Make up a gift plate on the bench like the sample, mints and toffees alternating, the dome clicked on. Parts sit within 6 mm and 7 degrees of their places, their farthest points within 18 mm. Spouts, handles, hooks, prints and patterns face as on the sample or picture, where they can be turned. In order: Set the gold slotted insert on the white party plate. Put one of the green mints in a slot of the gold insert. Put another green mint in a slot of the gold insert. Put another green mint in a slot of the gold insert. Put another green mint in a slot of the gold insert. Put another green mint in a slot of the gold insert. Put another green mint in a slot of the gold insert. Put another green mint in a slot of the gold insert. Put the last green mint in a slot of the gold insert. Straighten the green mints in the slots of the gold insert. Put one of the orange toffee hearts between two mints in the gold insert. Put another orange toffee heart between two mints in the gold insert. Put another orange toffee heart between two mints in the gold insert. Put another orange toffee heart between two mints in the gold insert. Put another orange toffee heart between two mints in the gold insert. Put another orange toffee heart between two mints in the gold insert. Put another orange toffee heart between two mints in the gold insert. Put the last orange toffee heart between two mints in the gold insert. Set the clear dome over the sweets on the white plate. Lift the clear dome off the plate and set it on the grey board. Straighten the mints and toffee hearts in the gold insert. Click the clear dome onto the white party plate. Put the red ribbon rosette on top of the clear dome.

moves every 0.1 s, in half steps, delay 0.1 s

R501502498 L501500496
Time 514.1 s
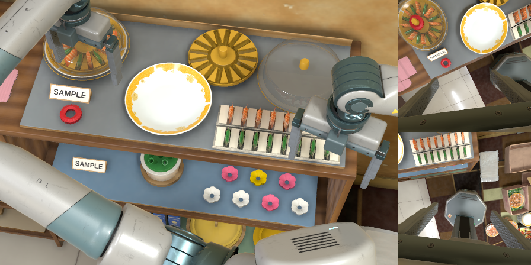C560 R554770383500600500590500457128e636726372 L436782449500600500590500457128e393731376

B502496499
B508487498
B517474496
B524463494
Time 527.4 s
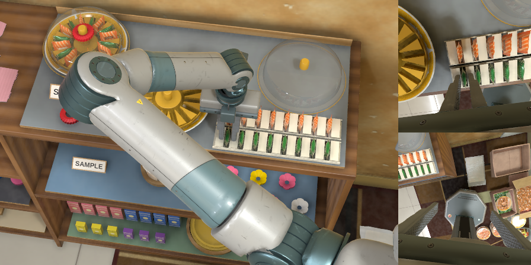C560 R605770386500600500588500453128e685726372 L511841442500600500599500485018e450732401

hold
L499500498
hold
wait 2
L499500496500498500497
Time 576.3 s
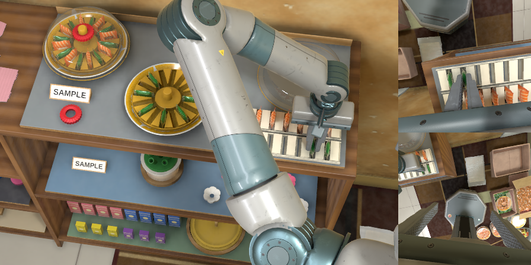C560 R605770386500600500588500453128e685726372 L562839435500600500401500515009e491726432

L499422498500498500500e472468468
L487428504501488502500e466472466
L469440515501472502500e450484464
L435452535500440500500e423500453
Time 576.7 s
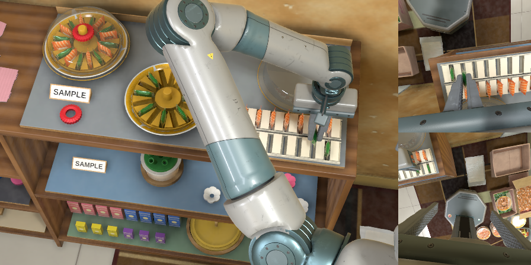C560 R605770386500600500588500453128e685726372 L560827436500600500400500509009e485722426

L402460552500412500500e399516443
L379474565500390500500
L368486570500380500500
L365496573501376502500
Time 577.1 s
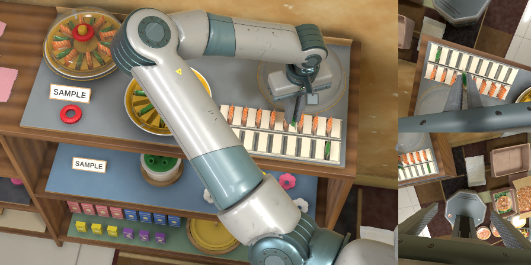C560 R604770386500600500588500453128e685726372 L542822445501600500411501455009e467727416

L361500576501374502500
L361502576501374504500
L361502576501372502500
L359502577501372504500
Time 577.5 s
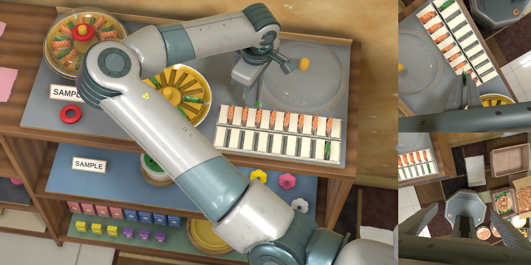C560 R605770386500600500588500453128e685726372 L519821458501600500462500407009e453737407

L359502577501374504500
L361506574501376504500
L370510570501382504500
L393514555501404502500
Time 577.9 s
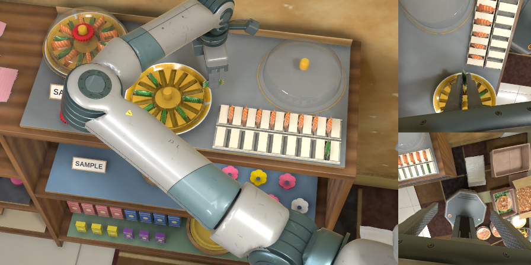C560 R605770386500600500588500453128e685726372 L497822470501600500532499405009e446744402

L423514538501432504500
L456512521501462504500
L479506508
hold
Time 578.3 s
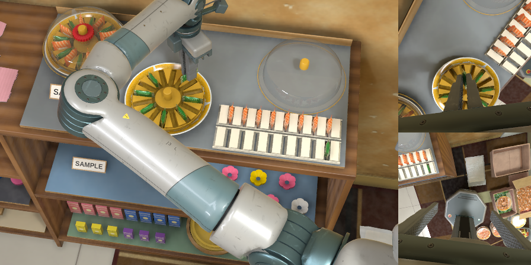C560 R604770386500600500588500453128e685726372 L487824475501600499558499419009e446746402

hold
hold
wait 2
L499526498
L499550496
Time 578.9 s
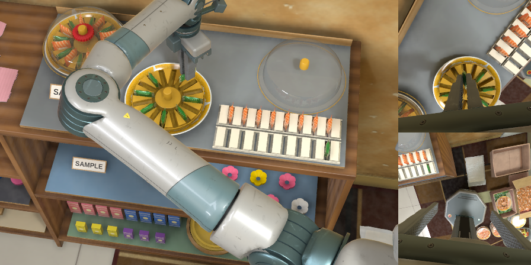C560 R605770386500600500588500453128e685726372 L487824476500600500559500419009e446746402

L499560496
L499550496
L499532498
L501520496
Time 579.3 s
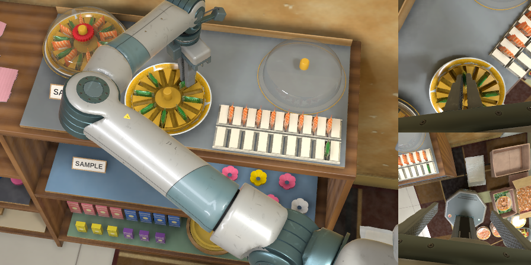C560 R604770386500600500588500453128e685726372 L487833476500600500559500419009e445750403

L501512498
hold
hold
L499500496502500499509
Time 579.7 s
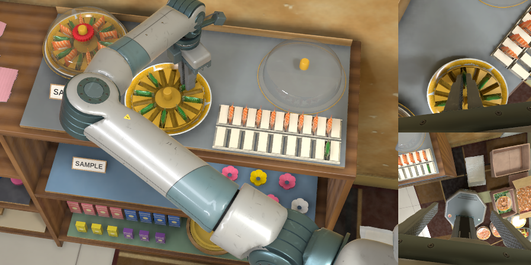C560 R605770386500600500588500453128e685726372 L487835476500600500559500419009e445751403

hold
L501500496
L501500498500500500500
hold
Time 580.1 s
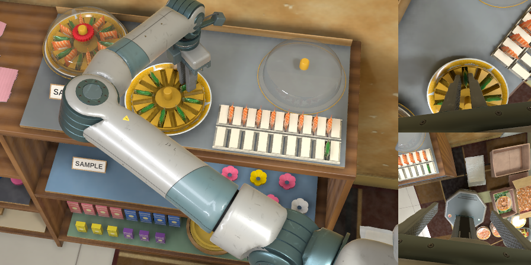C560 R605770386500600500588500453128e685726372 L487835476500600501559500419018e445751403

hold
L499500496
L499500496
hold
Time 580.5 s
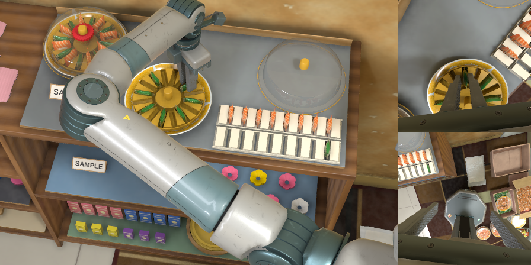C560 R605770386500600500588500453128e685726372 L487835476500600500559500419018e445751403

hold
hold
hold
L502498499500500500497
hold
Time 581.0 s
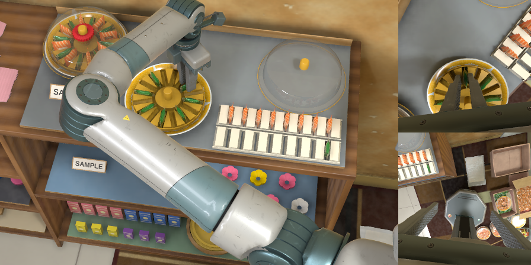C560 R605770386500600500588500453128e685726372 L487835476500600500559500419018e445751403

L501498498500500500497
hold
L499500496500500500497
hold
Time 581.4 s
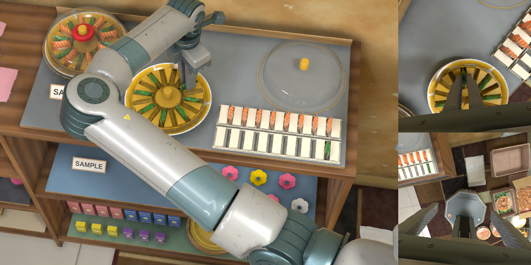C560 R605770386500600500588500453128e685726372 L487835476500600500559500419010e445751403

L499500498500500500497
hold
hold
L501500496
